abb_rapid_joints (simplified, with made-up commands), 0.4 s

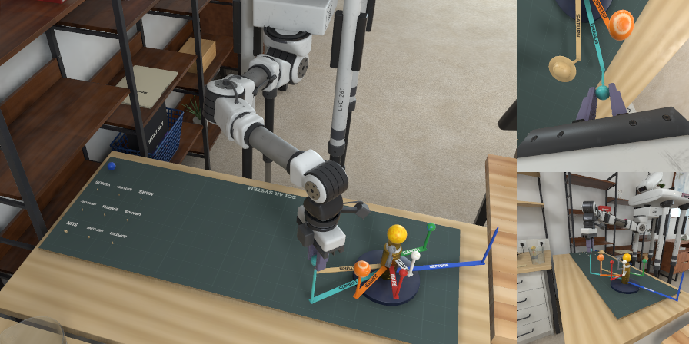R joints 16 103 -91 72 -78 93 -76, 815 219 197, 0 0 -100, 73 68 0, 23. Torso joints 636. Base. Camera 1542 305 1086, -72 -21 -66, -29 96 0
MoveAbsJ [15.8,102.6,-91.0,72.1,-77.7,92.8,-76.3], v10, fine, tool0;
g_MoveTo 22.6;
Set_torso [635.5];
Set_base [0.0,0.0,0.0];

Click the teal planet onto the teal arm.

MoveAbsJ [15.7,102.3,-91.2,72.1,-78.0,92.5,-76.3], v10, fine, tool0;
g_MoveTo 0.0;
Set_base [0.0,0.1,0.0];
